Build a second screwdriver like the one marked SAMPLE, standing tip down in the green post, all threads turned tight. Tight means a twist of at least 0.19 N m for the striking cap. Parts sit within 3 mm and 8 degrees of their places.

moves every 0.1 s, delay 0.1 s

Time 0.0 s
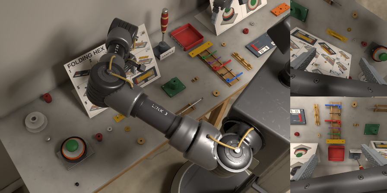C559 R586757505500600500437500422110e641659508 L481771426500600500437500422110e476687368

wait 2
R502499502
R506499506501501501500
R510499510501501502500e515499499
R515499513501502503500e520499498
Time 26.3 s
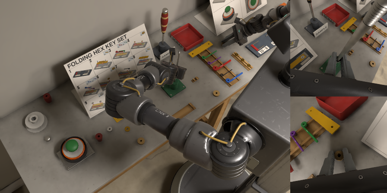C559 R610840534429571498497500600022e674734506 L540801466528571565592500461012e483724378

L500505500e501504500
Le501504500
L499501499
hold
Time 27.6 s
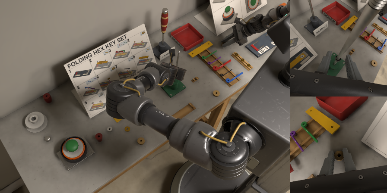C559 R610840534429571498497500600022e674734506 L540803466527572564592500461035e484725378

R496486495 L493497487500498500500
R490475489501499500500 L483496476500494500500
R483465481500497500500 L473495467500487500500
R476459475500495500500 L466497464499480500500
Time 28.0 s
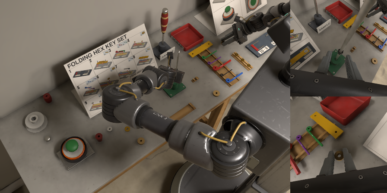C559 R607834532429571498497500600022e676730507 L536802459524572566594500466035e481725374

R473458471500493500500 L464500466498473500500
R472460470500491500500 L464503470497470500500e492501483
R472461470499490500500 L465505471496468500500e496501491
R472461470499490500500 L464505472496468500500e499499498
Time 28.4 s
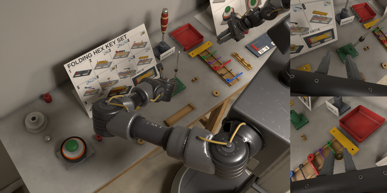C559 R596817520430571492487499599022e681719507 L521802446499574568600500502035e474725362

R470462468499490500500 L464506472496467500500
R469461468500490500500 L463506472497467500503
R469462467500490500500 L463508472497468499500
R470463468499491500500 L463508473497468499505
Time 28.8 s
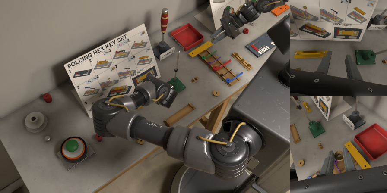C559 R584802508432571482474499597022e682715507 L507804435472577558590499545035e474726362

R470464468499491500500 L463508473496467499500e512497525
R469464468499491500500 L464509473496467498503e513482531
R469465468500490500500e476493511 L463509473497467498500e511474529
R469465467500490500500e472492511 L464510472497467498500e509473526
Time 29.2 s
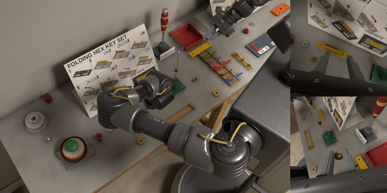C559 R572787495435571473462500593022e677713510 L493808424453580538562499578043e478724369

R468465467500491500500 L464510472497467498500e510475523
R467466466500492500500 L464510472498467497505e507482514
R467466466500494500500 L465510472498467497500e503488507
R467468467500496500500 L467510472499467497500e501494502
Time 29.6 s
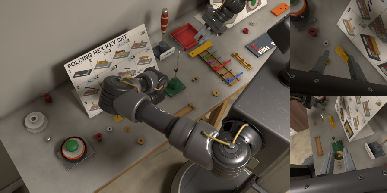C559 R560773482438571466451500587022e664710515 L478812413445582513522500598048e480715376

R467471468 L467511473499467497500
R470478472 L467512474500468497500
R477488479 L467514474500469497500
R486496488 L467515474501472497500
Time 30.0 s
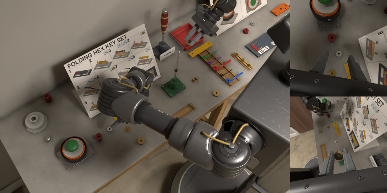C559 R547763470439571464449500586022e648706518 L465817402448585488477500597048e479715375

R495499495 L466517475501476498500
L470517479501483499500
L479516485500491500500
L489511492500497500500
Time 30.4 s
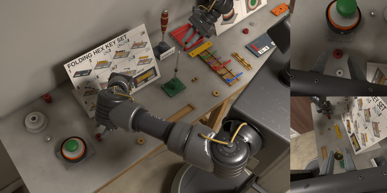C559 R545763468439571464449500586022e643706518 L452824393457586474449500586048e477721369

R500500500 L495506497
hold
hold
hold
hold
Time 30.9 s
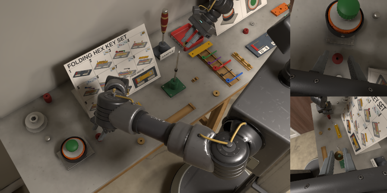C559 R545763468439571464449500586022e643706518 L450826392457586473448501586048e477724368

R496500497
R491500494500499500500
R486501491
R485501490
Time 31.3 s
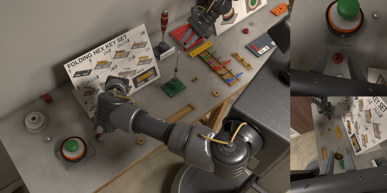C559 R543763466440571464448500586022e641706518 L450826392457586473448501586048e477724368

R487502490
R491503493
R496505496
R499506499
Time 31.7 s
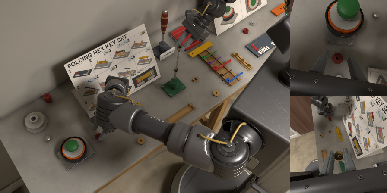C559 R538764463440571464448500586022e634707518 L450826392457586473448501586048e477724368

R500506500
R500505500
R500504500
R500504500
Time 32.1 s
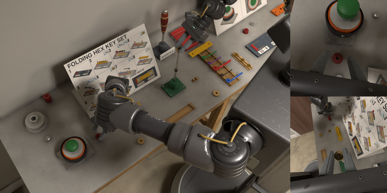C559 R538766463440571464448500586022e634709518 L450826392457586473448501586048e477724368

hold
hold
hold
R500505500e500501500 L500504500501500500500
R500513500e500504500 L499509500
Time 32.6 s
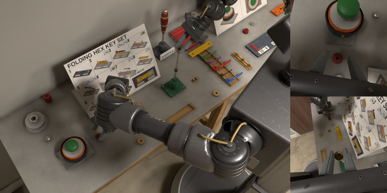C559 R538767463440571464448500586022e634709518 L450826392457586473448501586048e477724368

R500522499 L499515500
R500528499 L500517500
R500534500 L500516501
R501538501 L500515500
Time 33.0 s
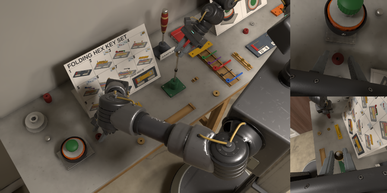C559 R538774463440571464448500586022e633713518 L450831392457587474448500586048e478728368

R501540500 L500511500
R501539500 L500508499501500499460e500509495
R500535500 L500503500500500499460
R500529500500500500500 L500501499500500500460
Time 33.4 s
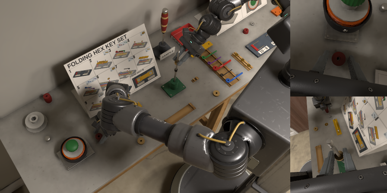C559 R538790463440571463448500586022e633723516 L450836392457587474448500586048e480732368

R500521499
R501514500 L500500500500500500467
R501507500 L500500500500500500500
hold
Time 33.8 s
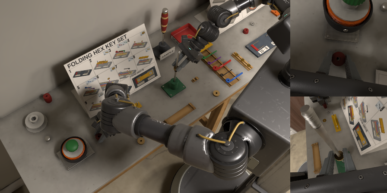C559 R538799463440571463448500586022e633729514 L450836392457587474448500586031e479732368

hold
hold
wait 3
R500500500500500500524
hold
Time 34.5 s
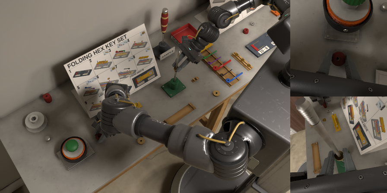C559 R538800463439571463448500586022e633729514 L450836392457587474448500586031e479732368

hold
hold
R504499503 L502495501
R511499507500501500500 L506487504500501500500
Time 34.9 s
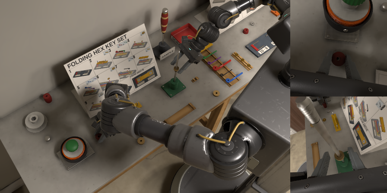C559 R538800463440571463448500586046e633729514 L450836392457587474448500586031e479732368

R521503512499503501500e525496502 L513476509500505500500
R530511515498506503500 L522466515500510500500
R533522515498509504500 L529462520500516500500
R531530511498510504500 L532462523500523500500
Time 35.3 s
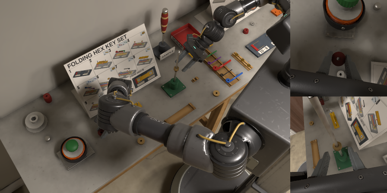C559 R545802467437569465452500588046e642729515 L455828395456587478454500589031e477726368

R524530505499508503500 L531465524500527500500
R515524501499504502500 L530467524500529500500e501465511
R508515498 L530469524500529500500e505463515
R503507499 L531469524499529500500e505465514
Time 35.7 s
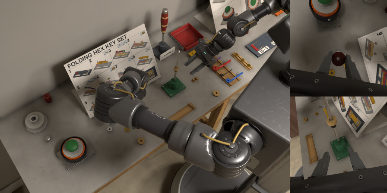C559 R555813470431566471461500592046e653735512 L467813405450587494487499599031e476714370

L532470524499529500500e504472509
L533469525500529500500e504473506
L533469525500530500500e503474503
L534470525500530499500e503476503
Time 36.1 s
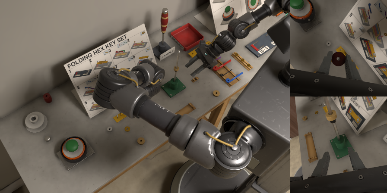C559 R556814470431566470461500592046e654736511 L480801414452586514528500596031e478701375

L534470525500530499500e501478499
L535471525500529500500e499485496
L535471525501529500500e499487496
L535471525501529500500e500484496
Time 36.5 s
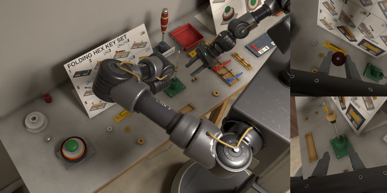C559 R556814470431566470461500592046e654736511 L494789424462587532564500576031e479693375

L536471525500529499500
L536472525500530499500
L536472525500530500500
L536473525501530500500
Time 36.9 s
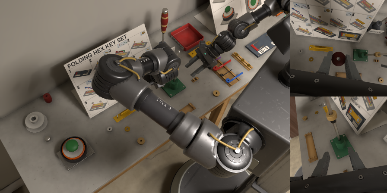C559 R556814470431566470461500592046e654736511 L509777434478587545589500545031e480687374

L538472526500529499500
L538473526500528499500e507486505
L539473527500525500500
L539474528501520500500
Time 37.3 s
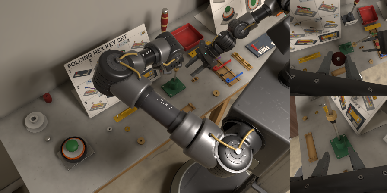C559 R556814470431566470461500592046e654736511 L524766445497587550600500506031e481682375

L533480525500513500500
L523489520500506500500
L513496513500502499500
L505499506
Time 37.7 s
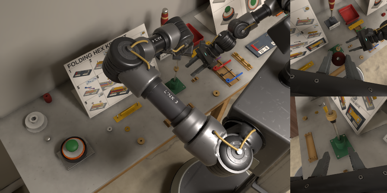C559 R556814470431566470461500592046e654736511 L537758455507587549599500485031e488677382

L501500501
hold
hold
L501500505500500501500
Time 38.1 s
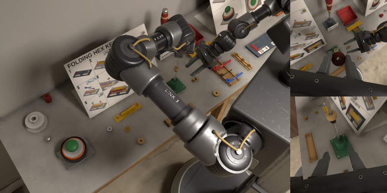C559 R556814470431566470461500592046e654736511 L538758456508586550599499485031e489678383

L501500511
L502501517500501501500
L502502520
L502504517
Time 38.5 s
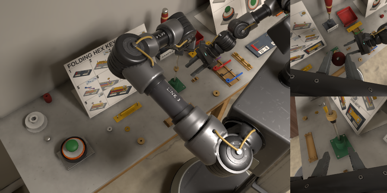C559 R556814470431566470461500592046e654736511 L539758460508587549599500484031e491678386

L501505511
L501505505500500500500
L500505502
L500505500
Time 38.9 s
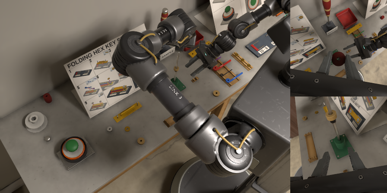C559 R556814470431566470461500592046e654736511 L539760465508587549599501484031e494680389

L500506499
L500505499
L500504500
hold
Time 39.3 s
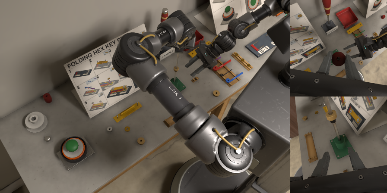C559 R556814470431566470461500592046e654736511 L539762465508587549599500484031e494682389

hold
hold
L500505499
L500512499
L500520499
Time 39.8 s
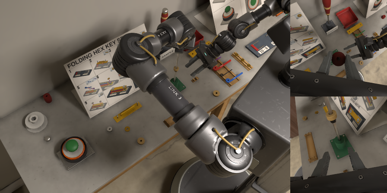C559 R556814470431566470461500592046e654736511 L539763465508587549599500484031e494683389

L500526500
L500532500
L500536500e501523505
L500537499e501526505
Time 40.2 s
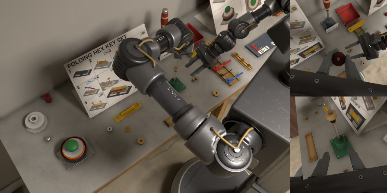C559 R556814470431566470461500592046e654736511 L539773465508587549599500484031e493690391

L500536500e501526504
L500532499
L499527499
L499519499
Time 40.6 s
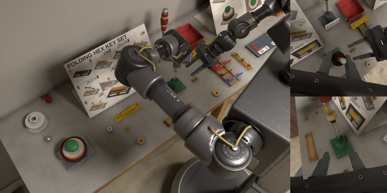C559 R556814470431566470461500592046e654736511 L539788465508587549599500484031e494700392

L500512500
L500506500
hold
hold
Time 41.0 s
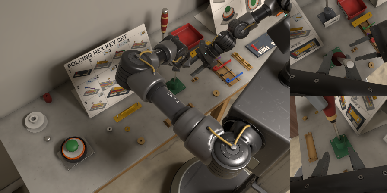C559 R556814470431566470461500592046e654736511 L539793465508587549599500484031e494705393

L500501499499500500524
hold
hold
hold
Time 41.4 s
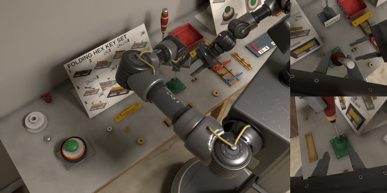C559 R556814470431566470461500592046e654736511 L539794465508587549599500484045e494705393

hold
hold
L499499498
L497496491
R500500498 L494493482
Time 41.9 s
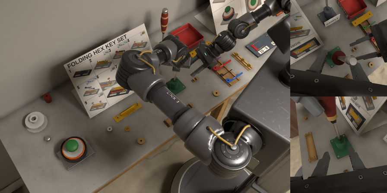C559 R556814470431566470461500592046e654736511 L539794465508587549599500484055e494705393

R499500490 L486487472
R498501479 L477482466
R495502466 L467477467500499500500
R491503456501500499500 L460476471
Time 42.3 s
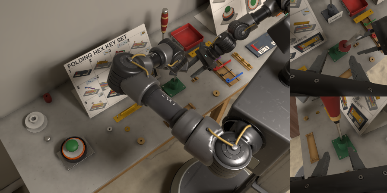C559 R555815466431566470461500592046e653737511 L534789456507587549599500484055e486701385

R486504451501500497500 L456476478499498500500e475476461
R482505450502500496503e459522492 L453476483e479477463
R478505451502500495500e450521490 L451476488499498500500e483479464
R476506452503500494500 L450477491
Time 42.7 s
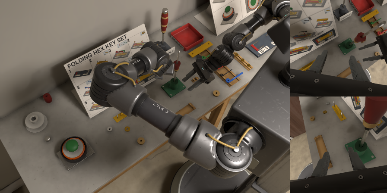C559 R550816448433568471461500592046e642746508 L517779446506587549599500486055e476692370

R473506454503499494500 L450478494499499500500
R471506454503497494500 L449478496499498500500
R469506457503496494500 L451480498
R467506458503496494500 L454482500
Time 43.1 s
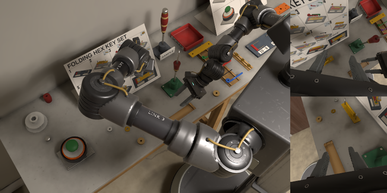C559 R540819429439574473460500591049e619753501 L497770443506588548599500488055e471686357

R466507459503497494500e435500468 L465487501
R464507460503496494500e437497464 L476491501
R463508462503496494500e442496460 L488495500
R462508464503496494500 L496498500
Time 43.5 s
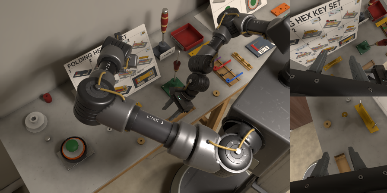C559 R526822412446580473455500589049e593754489 L482765443505588548599500489055e470683352

R462508465503497494500
R461508466503497495500
R462510470502497496500
R463511474502497497500
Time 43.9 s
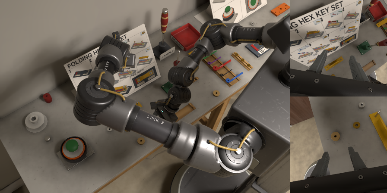C559 R510825398454585474450500587049e574752471 L481764443505588548599500489055e469683352

R472511481
R483509488
R493506496
R498502500
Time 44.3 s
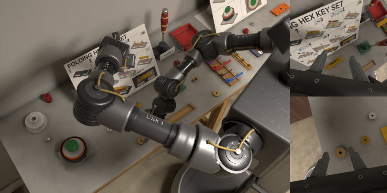C559 R499830389458587474448500586049e565752457 L481764443505588548599500489055e469683352

hold
R500500500
hold
R500502500
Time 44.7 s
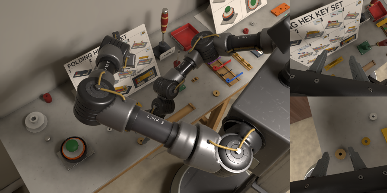C559 R498830389457587474448500586049e565752456 L481764443505588548599500489055e469683352

R499506500
R499512500
R499516499
R500517499
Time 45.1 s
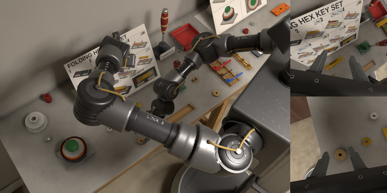C559 R498833389457587474448500586049e565753455 L481764443505588548599500489055e469683352

R500516499
R500513500
R501510501
R501505500
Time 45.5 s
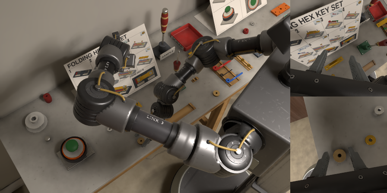C559 R497839389457587474448500586049e566756452 L481764443505588548599500489055e469683352

hold
hold
R500500500500500500460
R500500500500500500460
R500500500500500500460
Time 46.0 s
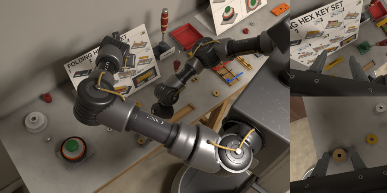C559 R498840389457587474448500586049e566757452 L481764443505588548599500489055e469683352

hold
R500500500500500500466
hold
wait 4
R501490502
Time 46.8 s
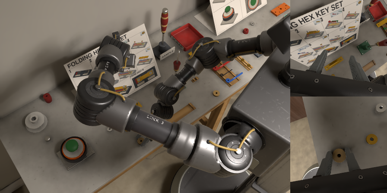C559 R497840389457587474448500586032e566757452 L481764443505588548599500489055e469683352

R503479504
R507465509
R511456513
R515451519
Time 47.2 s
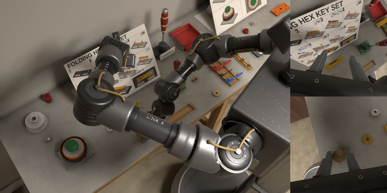C559 R499833391457586474448500586032e566753457 L481764443505588548599500489055e469683352

R517450522
R519452524
R520453526
R521454528
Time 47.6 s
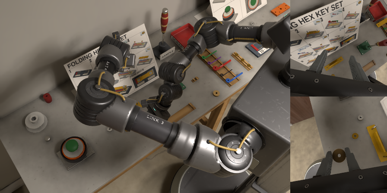C559 R505813399457586474448500586032e568744470 L481764443505588548599500489055e469683352

R522455530
R522457530
R523458532
R523458533
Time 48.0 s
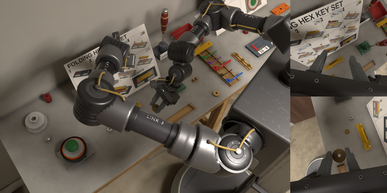C559 R514796410457586474448500586032e572732484 L481764443505588548599500489055e469683352

R524460534
R524461535
R525463537
R525465538
